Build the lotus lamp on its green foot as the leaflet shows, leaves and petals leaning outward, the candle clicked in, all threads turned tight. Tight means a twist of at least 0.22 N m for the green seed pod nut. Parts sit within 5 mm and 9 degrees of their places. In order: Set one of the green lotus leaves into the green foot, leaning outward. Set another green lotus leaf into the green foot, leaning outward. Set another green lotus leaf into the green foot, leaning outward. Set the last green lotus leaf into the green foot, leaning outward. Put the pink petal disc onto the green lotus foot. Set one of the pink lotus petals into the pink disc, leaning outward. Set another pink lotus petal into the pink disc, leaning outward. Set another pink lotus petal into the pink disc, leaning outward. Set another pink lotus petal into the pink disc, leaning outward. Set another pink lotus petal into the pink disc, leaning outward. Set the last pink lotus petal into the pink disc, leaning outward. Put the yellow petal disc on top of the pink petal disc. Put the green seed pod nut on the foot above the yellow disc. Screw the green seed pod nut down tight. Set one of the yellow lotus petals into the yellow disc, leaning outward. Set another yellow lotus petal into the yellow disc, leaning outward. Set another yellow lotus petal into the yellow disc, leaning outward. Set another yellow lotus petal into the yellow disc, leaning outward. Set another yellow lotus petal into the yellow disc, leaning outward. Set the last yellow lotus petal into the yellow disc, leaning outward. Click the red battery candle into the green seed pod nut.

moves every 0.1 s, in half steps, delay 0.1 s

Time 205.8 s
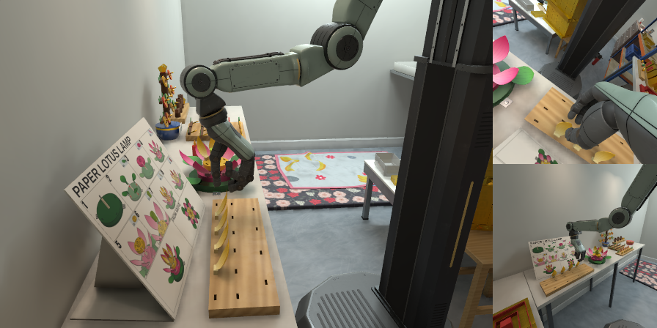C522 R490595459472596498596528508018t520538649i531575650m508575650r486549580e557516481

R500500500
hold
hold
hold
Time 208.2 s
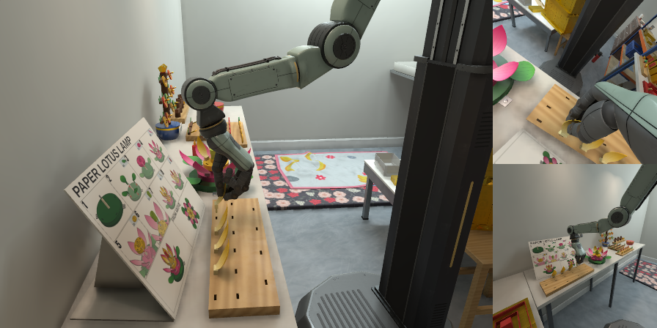C522 R490601462471596498596529504000t519548648i531562650m507564649r486550571e556515482

R496460604500524504500
R498464612501526502500r500501498
R501472617502526504500
R504478618502526504500
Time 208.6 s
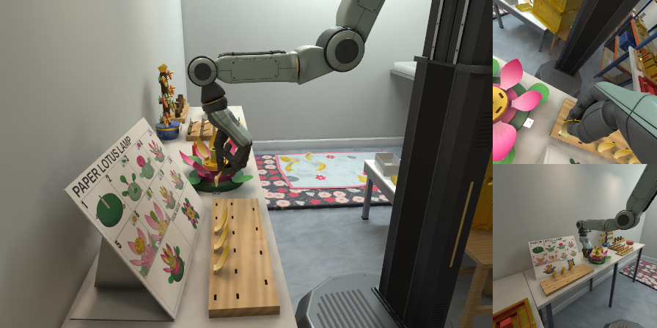C522 R489592483469595503594532489000t519548648i531562650m507564649r486551568e562519490

R509484620502526504500
R515492617504526503500
R515504601504524503500
R512516578504520503500
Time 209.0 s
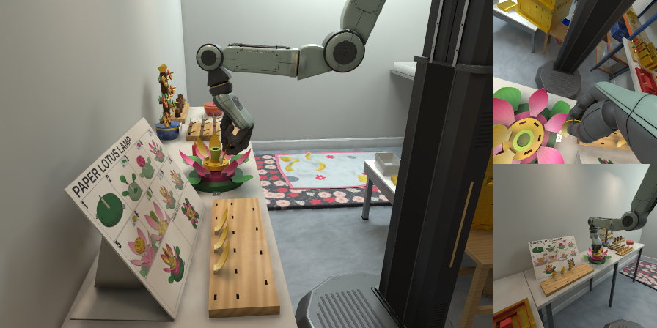C522 R491589509467594509589534471000t519548648i531562650m507564649r486551567e566520499

R507520544504512503500
R503518519
R500510504
hold
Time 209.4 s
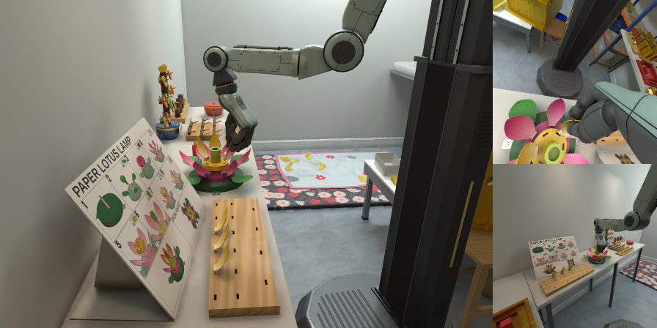C522 R492592521467593513586536463000t519548648i531562650m507564649r486551567e567520502

hold
hold
hold
R496500502496508497500
R494500506493514495500
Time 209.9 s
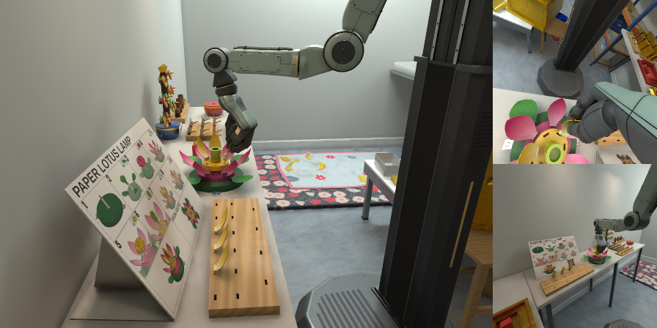C522 R492593521467593514586536463000t519548648i531562650m507564649r486551567e567520502

R497504506494510497500
R499508503
R500508496
R499508494
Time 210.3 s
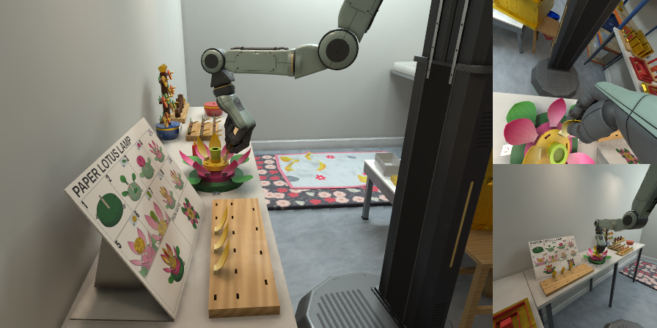C522 R492594522470595512584532456000t519548648i531562650m507564649r486551567e564519503

R502508499
R501506506
R497508506
R492508502
